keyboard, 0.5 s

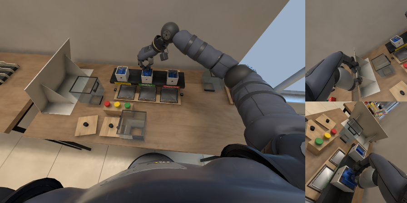R -34 434 482, 1 99 12, -100 0 7, 0, tips 15 41 123, 23 53 125, 6 53 125, -10 43 57, -20 38 54. L -460 229 210, 0 97 25, 0 25 -97, 16, tips 15 -31 124, 24 -62 125, 7 -62 125, -9 -40 66, -21 -39 60. Base. Camera 1406, 0 85 52, 100 0 0

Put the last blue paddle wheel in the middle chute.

R> f10 w5 k7 j1
